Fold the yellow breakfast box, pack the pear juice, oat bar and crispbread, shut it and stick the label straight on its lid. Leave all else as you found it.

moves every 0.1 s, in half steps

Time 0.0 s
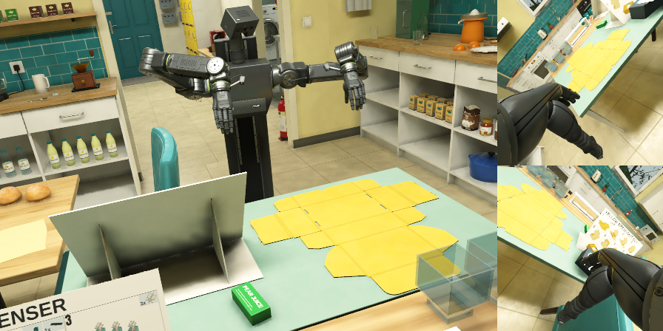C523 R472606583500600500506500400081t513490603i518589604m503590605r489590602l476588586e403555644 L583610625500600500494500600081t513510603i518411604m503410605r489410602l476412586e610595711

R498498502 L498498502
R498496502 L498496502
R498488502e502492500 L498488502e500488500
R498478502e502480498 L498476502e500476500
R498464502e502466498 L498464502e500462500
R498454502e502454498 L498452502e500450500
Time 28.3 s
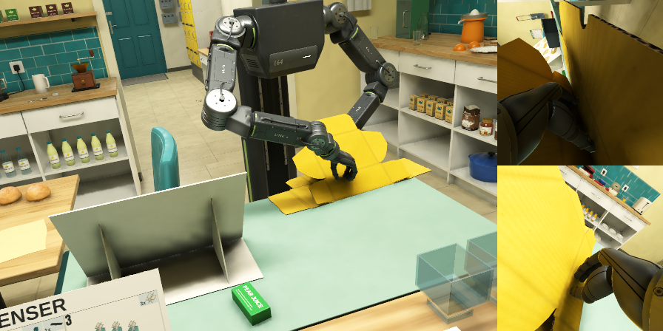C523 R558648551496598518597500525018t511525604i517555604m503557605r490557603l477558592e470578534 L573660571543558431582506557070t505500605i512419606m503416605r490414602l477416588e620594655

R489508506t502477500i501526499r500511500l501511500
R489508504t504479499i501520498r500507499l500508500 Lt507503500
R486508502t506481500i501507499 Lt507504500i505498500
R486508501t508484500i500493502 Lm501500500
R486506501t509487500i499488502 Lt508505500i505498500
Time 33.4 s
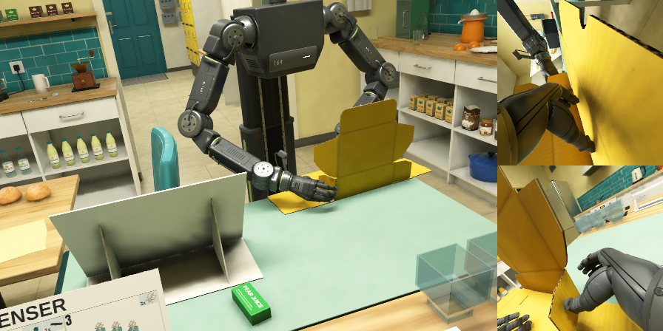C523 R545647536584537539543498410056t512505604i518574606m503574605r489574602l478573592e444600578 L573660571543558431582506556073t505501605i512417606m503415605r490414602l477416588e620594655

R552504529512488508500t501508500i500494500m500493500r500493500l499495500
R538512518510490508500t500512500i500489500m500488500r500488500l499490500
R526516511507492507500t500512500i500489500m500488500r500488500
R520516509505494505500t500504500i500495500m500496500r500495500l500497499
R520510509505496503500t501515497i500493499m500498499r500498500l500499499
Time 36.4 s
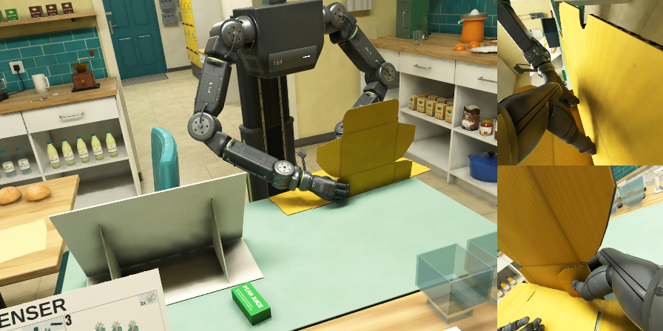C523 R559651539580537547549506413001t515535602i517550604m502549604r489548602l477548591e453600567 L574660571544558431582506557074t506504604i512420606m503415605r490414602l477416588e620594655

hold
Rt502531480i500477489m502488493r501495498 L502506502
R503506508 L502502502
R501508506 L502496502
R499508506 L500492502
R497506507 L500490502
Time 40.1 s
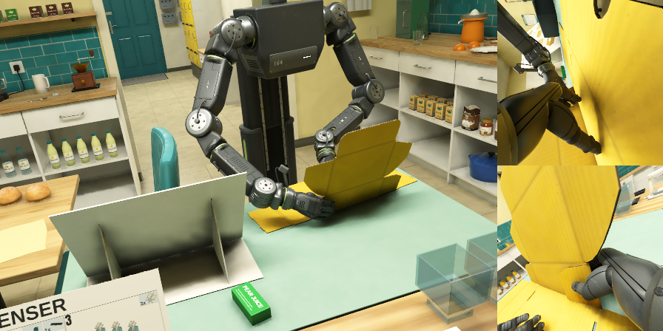C523 R542651516574537556558507419002t513534603i513549604m503546602r490543600l477548591e454595557 L554659548551558437576505565078t513506604i517417606m503414605r490414602l477416588e603604636

L500500502i501493496
Li501492496
Li500497498
Li500502501
L502500502t500501500
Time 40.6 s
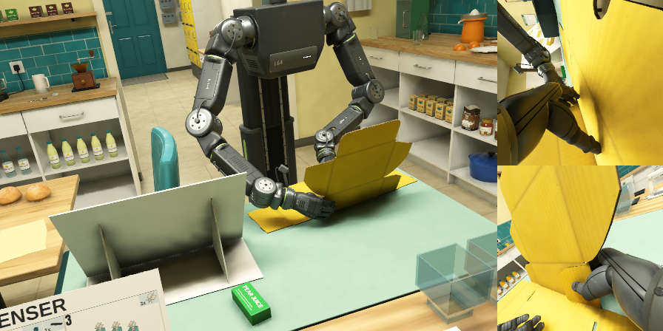C523 R542650516574538556558507419002t513534603i513549604m503546602r490543600l477548591e454595557 L554659548551558437576505565081t513506604i518411603m503414605r490414602l477416588e603604636

hold
hold
hold
Rt497522489i503482491 Li500501501 B500502499
Rt498526486i503480490m501491495 B498510494
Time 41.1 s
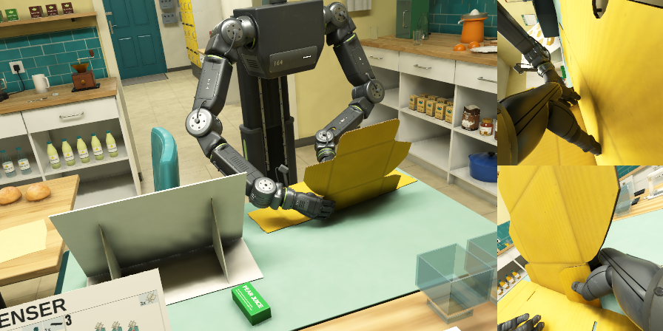C523 R542651516574537555557507418002t513533603i517549605m504546602r490543600l477548591e454595557 L555659548551558437576505565080t512507604i518413605m503414605r490414602l477416588e603604636

Rt499530482i501478488m501490493r500499500 Lt501500500i499502501 B495523485
Rt500533479i498480489r500498500 B491537475
Ri498481490m500489493r501497499 B489549468
Rr501496498 L505498507i501502500 B488557463
Rt498529483i498485493m497489494 Li501501500 B488561460
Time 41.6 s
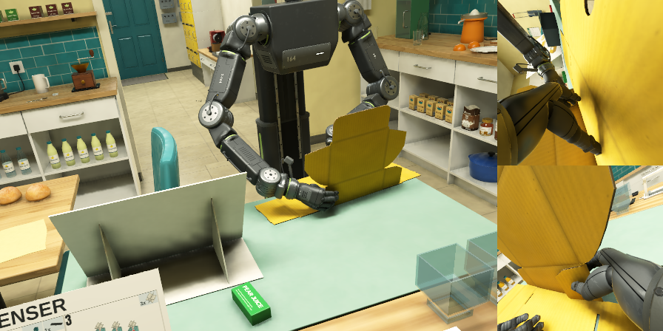C523 R547650527579538548550507414002t513533603i520548604m508548602r490545601l477548591e463595576 L562659559545558432581505558079t512507604i517416606m503414605r490414602l477416588e618604642

Rt497523488i497489495m496490495r500496498 Li501499500 B488559461
Rt497521489i497490496m497491495 B489553465
Rm500492496 Li500499500 B491544471
Rt498522489i499486494 B493532478
Rt498521490i499486494 B496517488
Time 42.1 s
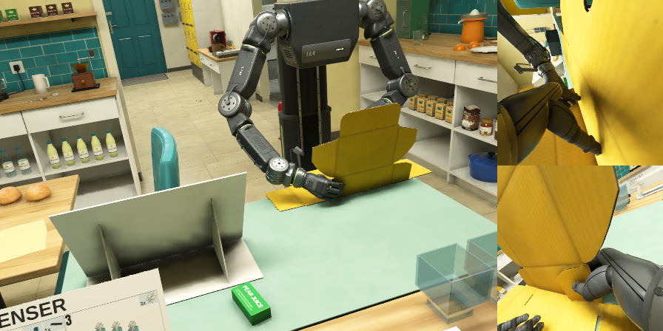C523 R555650541584538539539507408002t512533603i518549605m503547602r489545601l477548591e477595599 L574659570536558427588505547080t513507604i518415605m503414605r490414602l477416588e638604646

hold
Rt499521490m501493496
Rr501496498 Lt501499500
Rt499525488i500483493m501491496r501496498l500498500
Rt500529484i499481491m501490495r501496498
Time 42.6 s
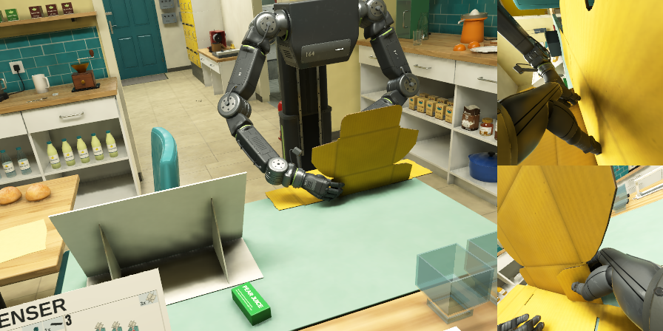C523 R554651541584537539539507408002t513532603i522548605m503546602r490544600l476548591e477595600 L573659570536558427588505547079t513506604i518415605m503414605r490414602l477416588e639604646

Rt501533480i497480490m501489494r501495498
Rt502537477i494485493
Rt501533480m502491495
Rt502534479i497483491
Rt502535478i496481490m502489494r501494497
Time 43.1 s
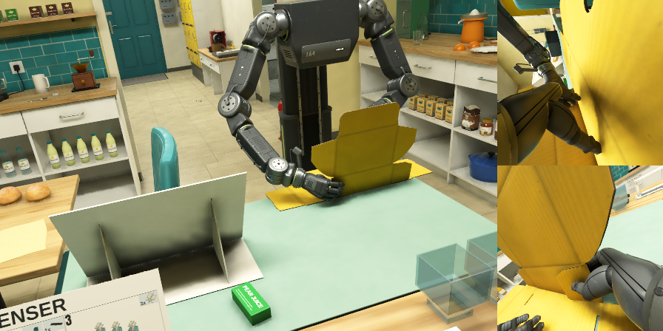C523 R555650541584538539539507408002t513533603i518548605m504546602r490544601l476546591e477595600 L573659570536558427588505547079t513506604i518415605m503414605r490414602l477416588e639604646

Rt500528485i497484493m500490495 Lt501499500
Ri499483492 Lt501498500
Rt501531482i499480491 Lt501497501
R500498502t503533479i501477488m502489494
Rt503534479
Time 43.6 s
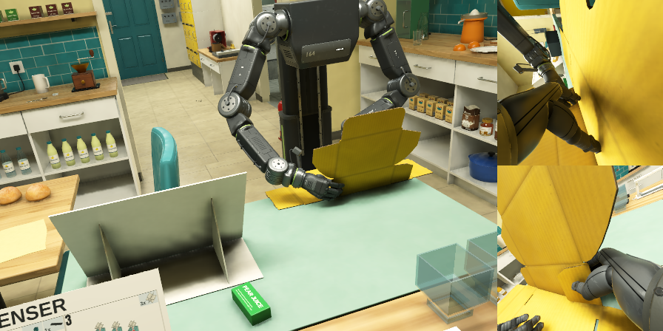C523 R554650541584537539539507408001t513534603i517549605m502546602r491543600l476546591e477595600 L573659570536558427588505547078t513505605i518415605m503414605r490414602l477416588e639604646

Rt501527485i500482491m502491495r500496498
Rt499510497i499494498m501497499r500499499 L500504502t501498500
Rt499500500i499501500m500501500r500501500l500501500 L500508502
Rt499499500i499502500m499502500r500502500l500502500 L500508502
R499496504t500499499i499502500m499502500r500502500l500503500
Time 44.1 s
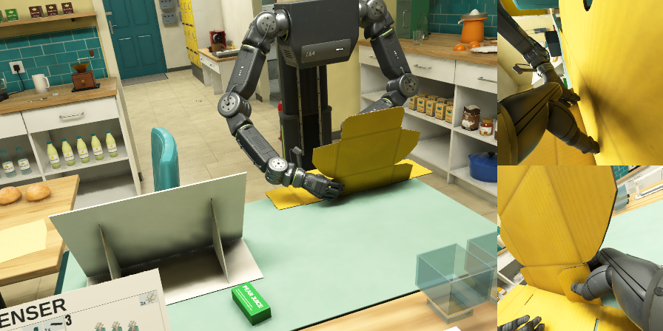C523 R554650541584538539539507408006t512531604i516551605m502548603r490545601l476548591e477595600 L573659571536558427588505547078t510505604i516415605m503414605r490414602l477416588e639604646

R487498519500496500500t500498500i499502500m499502500r500502500l500503500
R470498534500494500500t500493500i499505500m499506501r500507501l500507500 L502504500t504498501i502500500
R453498531498496498500t500486500i500511499m500514501r500514501l500514500 Lt505498501i503501499
R438498519495500497500t500478500i501518499m500521501r500519500l499514501 Lt506498501i503501499
R433496502493504497500i502519499m502521500r500517499l499515500 Li503501499
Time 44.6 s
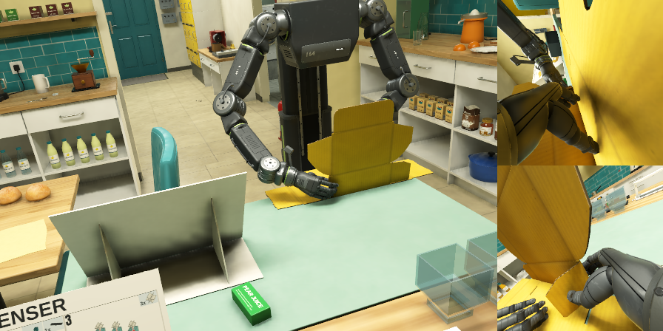C523 R547650545584537539540505409040t513514604i516567605m502567605r490563602l476563592e473594604 L573659570536558427588505547077t510505604i516415606m503414605r490414602l477416588e639604646

R431494490490508500500t500491500i502510499m502509500r500513499l501510500 Lt507498501i503499499
R435490479487510506500t500499500i501500500m502499500r500505500 Li504498498
R441486476484508513500i500494501r499500501 Lt508498500i504496497
R458488479486506513500i500495501e480492512 Li504496497
Rr500498501e502510520 Lt508499500i504497498
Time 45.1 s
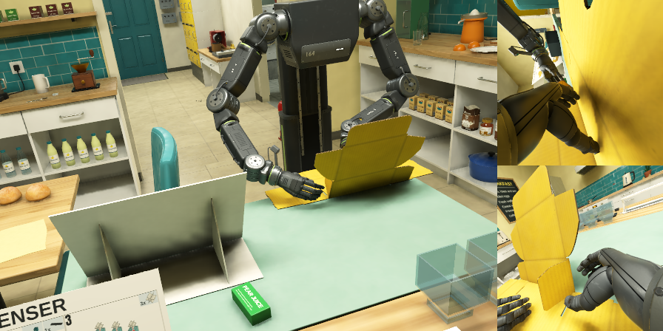C523 R536648541584545531536499407047t513510604i517569605m504569605r489570602l477571592e467592607 L573659570536558427588505548079t511505604i517413603m503414605r490414602l477416588e639604646

Rr500499500e519526529 Lt509498501i504498500
Rt500501500e532534533 Li504499501
R479492494489502508500t500505500i500495500m500495500r500495500l500496500e514522534 L502496502i504500501
R445478479471506521500e482500536 L502484502t510499500i504500501
R424462473456510536500t500504500i500495500r500495500l500496500 L500470502
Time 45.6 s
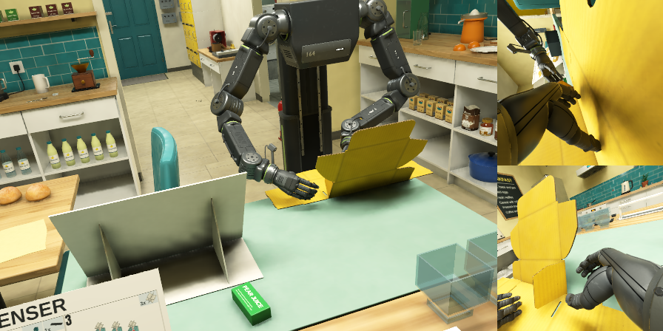C523 R532647539582550528534495406040t513513604i518565605m504566605r490566602l477568592e470596613 L574659570536558427588505547078t513504605i520412604m503414605r490414602l477416588e639604646

R422448473449510546500t500505500m500499500l500497500 L500460502i501501501
R442436484452510551500t501518497i500491499m500496500l500498500 L506462501509500504500t501501500i498502501
R468426494457512556500t500503500i500498500m500499500 L520472500527498513500t494503500i497502501
R490426502465514553500t500496500i500502500 L524482498536498518500t493503500
R508430509473512541500t500491502e428398472 L524488498536500518500t494502500
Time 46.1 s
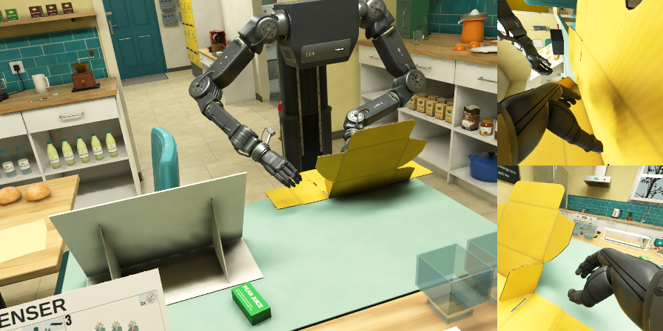C523 R520636535556583500532479408031t513519604i518562605m504563605r489564602l477565592e452581615 L576653570533569436587504549080t515506604i518414605m503414605r490414602l477416588e644602644

R512434510479510528500e468456502 L518492497529500515500i499501500
R510442510484510523500 L516494499527500513500
R505444507487512527500 L514494499525500514500
R505432505486518537500 L520496496531500517500
R509410503484526548500 L523498494540500519500
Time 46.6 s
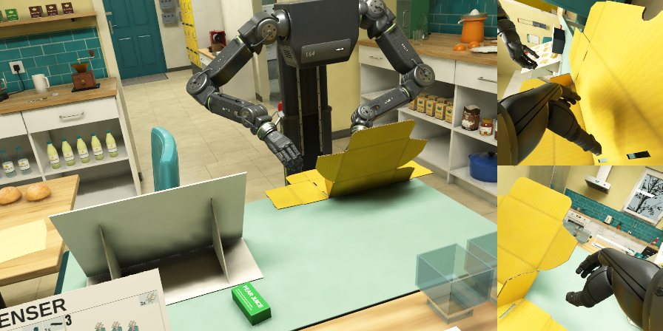C523 R522626536541591489530475408036t513516605i518564605m504564605r489564602l477565592e450579619 L578652570526582449587503549080t513507604i518415605m503414605r490414602l477416588e650597639

R524386500484536556500 L528498487549504524500
R544370498484542556500 L529498482553506525500e541426422
R542390498487538543500 L528500477556510527500
R531428501 L527502471556512527500
R514466501496512513500 L522512474542508521500
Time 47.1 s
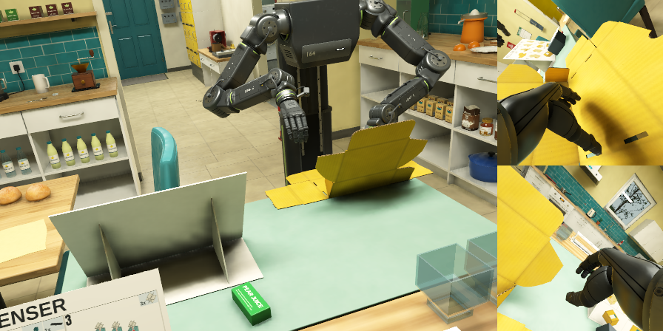C523 R527605535506597475516474405036t513516605i518564605m504564605r489564602l477565592e463591614 L583654567508598483590500544080t513507604i518415605m503414605r490414602l477416588e657583625

L513524481525504514500
R501496504 L506536491
L504544499
L502534502
L500522502
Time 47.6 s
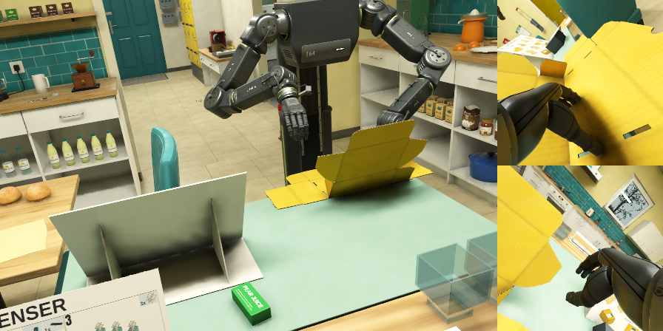C523 R527604535504597474516474405036t513516605i518564605m504564605r489564602l477565592e464592613 L584659565503599489590502543080t512508604i517415605m503415605r490414602l477416588e655580618

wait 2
Lt501498501m500500501
hold
Lt501497501i501499500m500499501
hold
R500500498
Lt502496501
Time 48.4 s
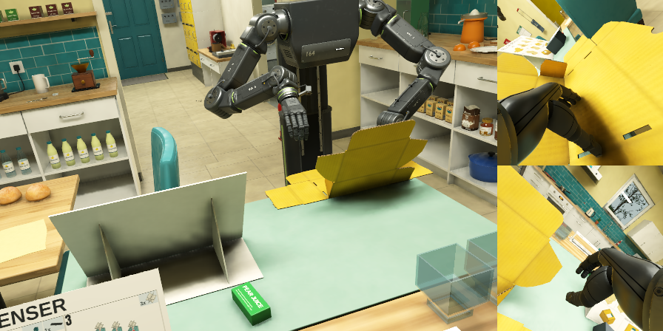C523 R527605535504597474516474405036t513516605i518564605m504564605r489564602l477565592e464592612 L584659565503599489590503543080t512508604i517415606m503415605r490414602l477416588e655580618

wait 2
Lt502495501
Lm500499502
Lt502494502
hold
R512502488500502500500t500496499i500504500m500503500r500504500l500504500 Lt502494502m500498502
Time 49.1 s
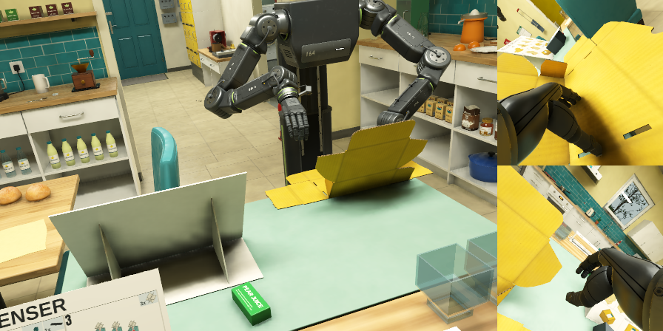C523 R527605535504597474516474405036t513516605i518564605m504564605r489564602l477565592e464592612 L584659565502599489590503543080t512508604i518415606m504415605r490414602l477416588e655580618

R545502457500510500500t500494499i500505500m500505500r500506500l500506500
R573504434500518498500r500505500 Lt502494501
R591500431500516498500t500497500e575498395
R583502440500514498500e511420360 Li500499500m500498501
R564504452500512500500e470364343
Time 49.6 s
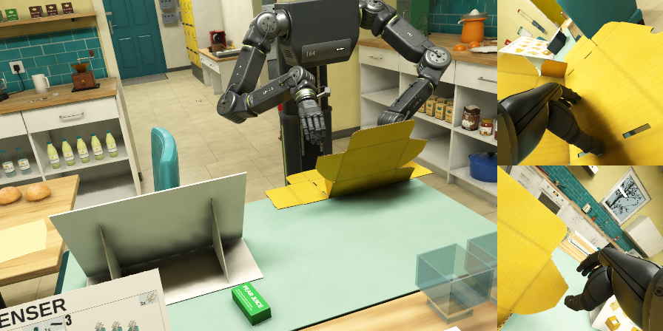C523 R538605527503597475509474404046t513510604i518568605m504568605r489569602l477571592e476593598 L584659565502599488590503543080t513507604i518415605m504415606r490414602l477416588e656580618

R535510459500514500500e472364367
R516516467500512500500e491410416 Lt502494502m499499501
R508524478e503458461
R504534491
R501546504 Li500500499m499499500
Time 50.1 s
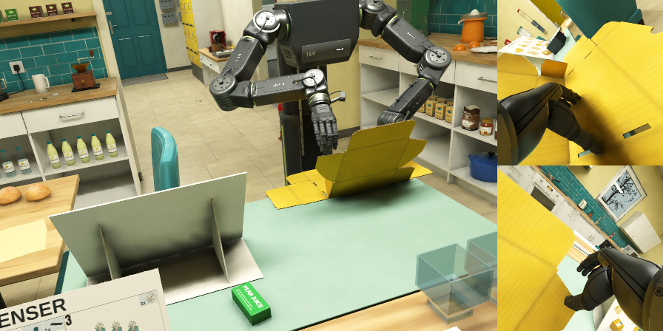C523 R546608520501596474502474404046t513510604i518568605m504569605r489569602l477571592e474577581 L584659565502599489590503543080t513507604i518414605m504415605r490414602l477416588e656580618

R495560517 Li500501499
R493554528t500506500i500495500m500496500r500495500l500496500 Li500501499
R490532536t500512500i500489500m500490500r500489500l500490500 Li500500499m499499501
R489506543t500509500i500492500r500491500l500493500 Li500499498
R492490544t500511499m500498500r500495500l500495500e476468492 Li500498498
